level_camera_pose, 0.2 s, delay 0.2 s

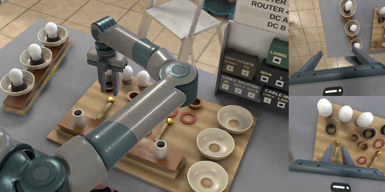R -131 982 1043, -1 100 -1, 93 0 -36, 36. L -591 713 1194, 0 100 0, 90 0 -43, 128. Base. Camera 1917, 0 70 72, 100 1 0
R467746511499600499593500464036 L352678548500600500590500457128 B500500500

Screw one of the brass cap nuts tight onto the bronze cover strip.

R467748512500600500597500478036
